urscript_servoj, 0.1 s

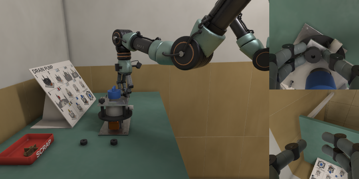R joints 13 -3 132 -3 -113 -146, 506 -232 311, 54 0 -84, -68 58 -44, 24, tips 0 -21 145, 12 20 146, -12 20 146. L joints 33 0 73 0 -105 -15, 586 236 140, 0 0 -100, -96 27 0, 24, tips 0 21 146, 12 -20 146, -12 -20 146. Torso joints 823. Base. Camera -8 730 349, 71 -66 -24, -68 -73 -3
servoj([0.2297, -0.0451, 2.3091, -0.0487, -1.9636, -2.5514]) # right
rq_move(207) # right
set_thumb([0.000, -0.021, 0.145]) # right
set_index([0.012, 0.020, 0.146]) # right
set_middle([-0.012, 0.020, 0.146]) # right
servoj([0.5785, -0.0026, 1.2665, -0.0006, -1.8375, -0.2686]) # left
rq_move(206) # left
set_thumb([0.000, 0.021, 0.146]) # left
set_index([0.012, -0.020, 0.146]) # left
set_middle([-0.012, -0.020, 0.146]) # left
set_torso([0.823])
set_base([0.000, 0.000, 0.0000])

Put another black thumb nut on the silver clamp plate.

set_thumb([0.000, -0.022, 0.145]) # right
set_index([0.012, 0.021, 0.146]) # right
servoj([0.5812, -0.0021, 1.2711, -0.0003, -1.8449, -0.2684]) # left
rq_move(202) # left
set_thumb([0.000, 0.022, 0.146]) # left
set_index([0.012, -0.021, 0.146]) # left
set_middle([-0.012, -0.021, 0.146]) # left
